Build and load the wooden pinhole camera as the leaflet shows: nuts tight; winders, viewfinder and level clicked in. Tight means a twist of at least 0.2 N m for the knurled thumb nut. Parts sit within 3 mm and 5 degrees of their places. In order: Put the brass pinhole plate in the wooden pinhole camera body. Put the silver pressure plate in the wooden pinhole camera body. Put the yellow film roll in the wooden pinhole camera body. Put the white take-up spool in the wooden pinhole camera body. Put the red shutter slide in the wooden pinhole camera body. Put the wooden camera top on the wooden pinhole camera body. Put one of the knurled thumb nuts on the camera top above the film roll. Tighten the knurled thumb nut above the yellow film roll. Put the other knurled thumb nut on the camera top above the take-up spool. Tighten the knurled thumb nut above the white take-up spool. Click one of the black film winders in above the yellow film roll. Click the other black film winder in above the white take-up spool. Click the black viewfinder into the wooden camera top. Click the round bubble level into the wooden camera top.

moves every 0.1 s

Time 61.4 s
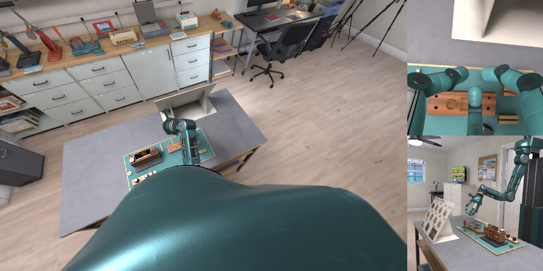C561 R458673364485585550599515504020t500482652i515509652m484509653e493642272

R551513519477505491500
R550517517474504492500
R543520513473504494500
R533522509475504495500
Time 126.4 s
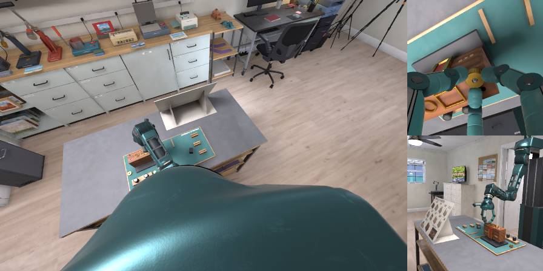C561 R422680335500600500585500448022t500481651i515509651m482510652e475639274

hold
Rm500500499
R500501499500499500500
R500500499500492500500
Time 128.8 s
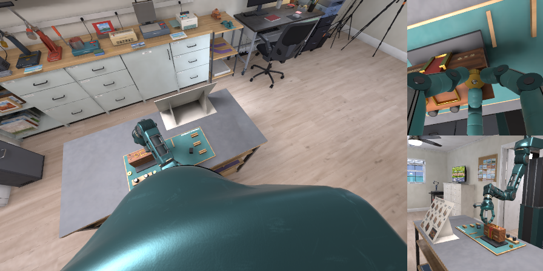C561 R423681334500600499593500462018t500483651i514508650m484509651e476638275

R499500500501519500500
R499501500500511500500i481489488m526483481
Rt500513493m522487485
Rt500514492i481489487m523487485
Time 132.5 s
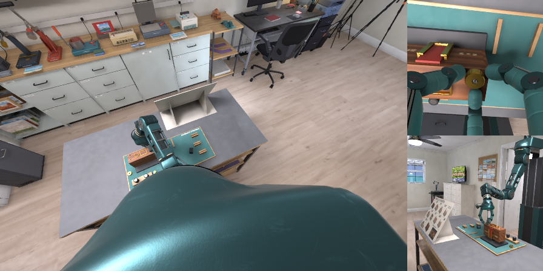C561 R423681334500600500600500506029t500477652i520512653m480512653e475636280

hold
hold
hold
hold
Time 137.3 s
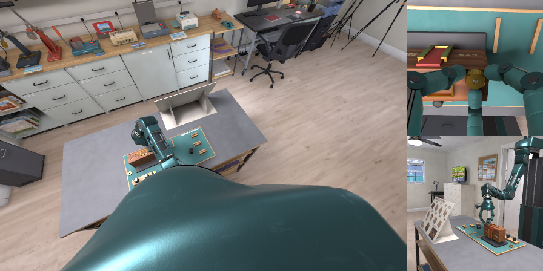C561 R422681334500600500600500504028t500478652i519511652m480511652e475637279

R500500501499459501500t500504500i496498500m504498500
R500500501499470501500
R500500500500483500500t500504500i496498500m504497500
Rt500504500i496498500m500500499
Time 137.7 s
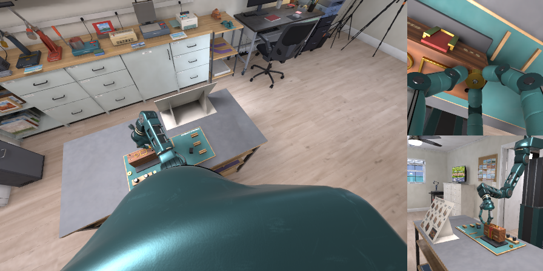C561 R422681334500600500592500540022t500481652i517510653m483510653e472633286

R500500501500504500500t500505498i493496497m507496497
R500500501500512500500t500513493i482490489m518490489
R501500500500520500500t500515491i479488486m522487487
R500500500500527500500t500515492i480489488
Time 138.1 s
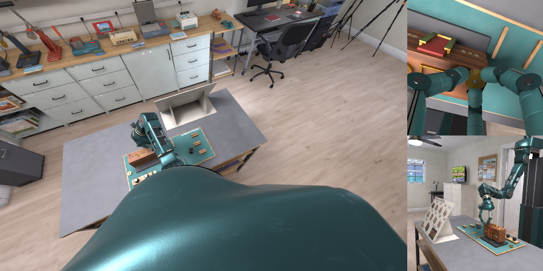C561 R423681334500600500598500521019t500482651i514508651m484509652e474634283

R500500500500531500500
R500499499500532500500t500517491i480489487m523487486
R499499499500532500500t500520489i479488485m526485483
R498500499500532500500t500522488i477487484m528484481
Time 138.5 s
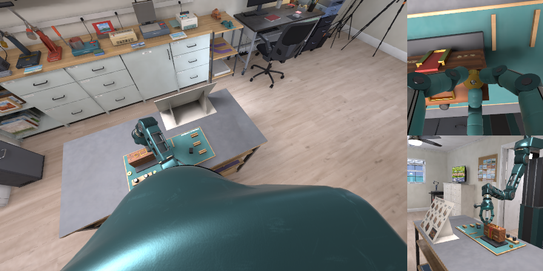C561 R423681335500600499597499477018t500482652i513507651m484510652e475637278

R498499499501529500500
R498499499501524500500m528483480
R500500499500517500500i474485482m528483480
Rt500515492i475486483
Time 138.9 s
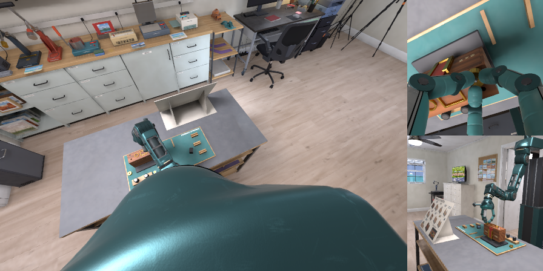C560 R422680335500600500587500450010t500490648i512507650m486508651e475639275

Rt500511494i478488485m523486485
Rt500512493i478487484m524486484
R499501501500500500500i477487484m525485483
Rt500513492i476486483
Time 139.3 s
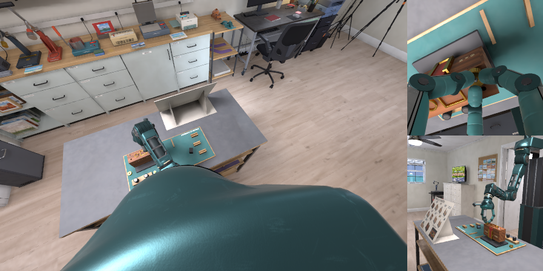C561 R422679335500600500587500450010t500490648i512507650m486508651e475639275

hold
hold
hold
R500500501
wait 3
Rt500512493i477487484
Rt500505497i486492491m516491490
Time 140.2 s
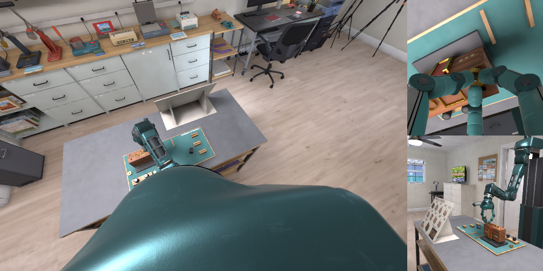C561 R422679335500600500587500450010t500490649i512507650m486508651e475639275

Rt500494502i499500499m502499498
Rt500487504i507504502m494503501
Rt500486504i509505502m493504501
R499501500m493504502
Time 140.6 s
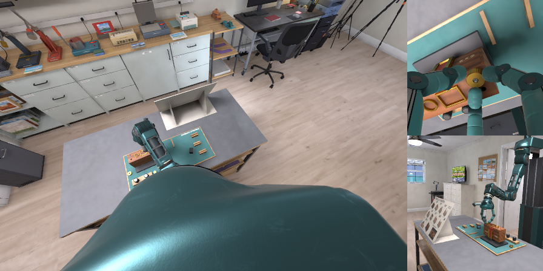C561 R422679335499600500587501450027t500477652i518510652m481511652e475639275

Rt500497501m495503502
Ri501501500m499501501
Rt500501500
hold
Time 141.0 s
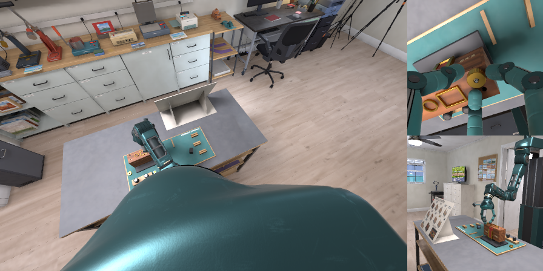C561 R422680335499600500587501450031t500476653i520512652m479512653e475639275

hold
R500493499
R499486498502498501500m501500500
R492486493508490505500
R485492487513483509500t500497500i502501500m498501500
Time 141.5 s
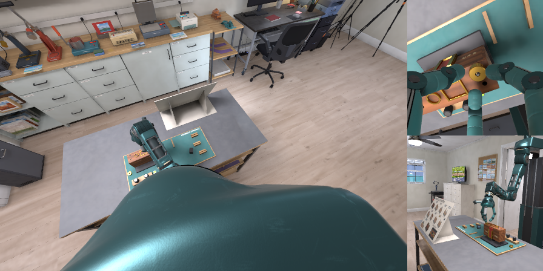C561 R421676334497600504589505455031t500477653i520512652m479512653e476639273

R477497481515478511500
R471498476515476511500
R465499471513474508500
R461500467509472504500
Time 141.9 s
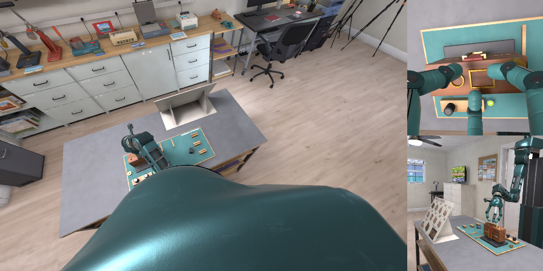C561 R409674325478595521596524490035t500474653i522513652m477513653e480643264

R460502464504471498500
R462505463499472493500
R466509466495474487500
R471514470493475484500
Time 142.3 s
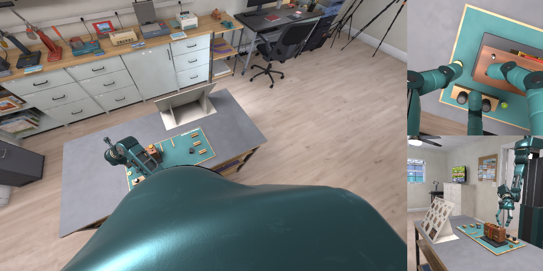C561 R394677310480597513595516528036t500474653i522513652m477513653e471640266

R478522476491477483500
R484531482491481484500
R492540490494488490500
R498544496
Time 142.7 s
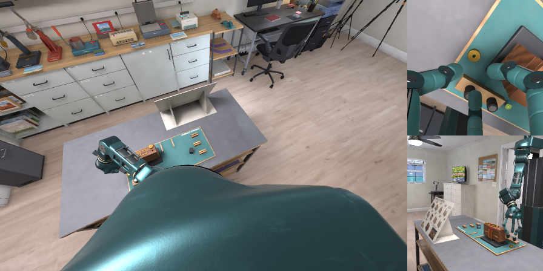C561 R387689302500600500585500552036t500474653i522513652m477513653e457632273

R502539499
R501526500
R501513501
hold
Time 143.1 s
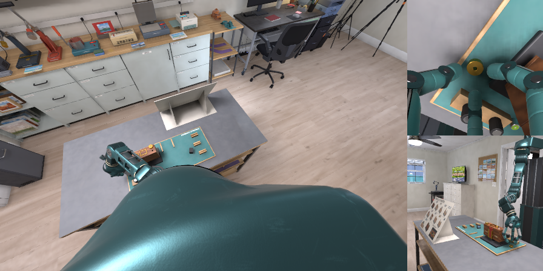C561 R387701301500600499585501553036t500474653i522513652m477513653e456631274

hold
R500500500
R500501500
R500508500500500499500
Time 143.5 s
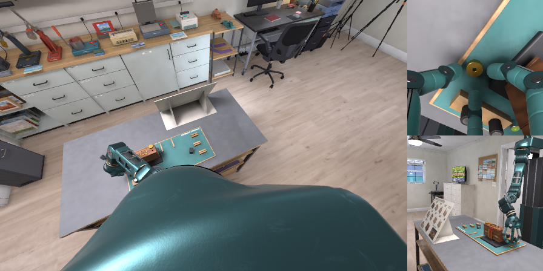C561 R388701301500600500585501552036t500474653i522513652m477513653e456631274

R499514500
R499516500
R499514500t500504500i498499501m503498500
R499509500t500506500i496498501m505497500
